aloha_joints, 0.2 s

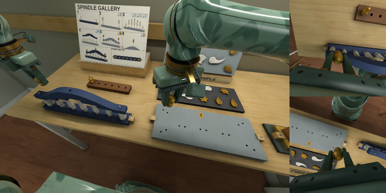R joints 115 16 -84 109 143 -118 -76, 412 -17 187, 0 -1 -100, -51 86 -1, 29. L joints 114 88 -89 100 138 -127 53, 425 517 158, 0 -1 -100, -9 -100 1, 29. Torso joints 221. Base. Head 13 50. Camera 194 17 450, 63 14 -76, 22 -98 0
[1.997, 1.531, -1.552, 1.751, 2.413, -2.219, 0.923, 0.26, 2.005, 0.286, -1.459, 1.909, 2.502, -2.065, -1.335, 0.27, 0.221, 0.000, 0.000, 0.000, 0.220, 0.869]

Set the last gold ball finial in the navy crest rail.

[1.981, 1.569, -1.552, 1.726, 2.382, -2.202, 0.931, 0.17, 1.957, 0.161, -1.437, 1.827, 2.461, -2.090, -1.447, 0.00, 0.221, 0.000, 0.000, 0.000, 0.220, 0.870]
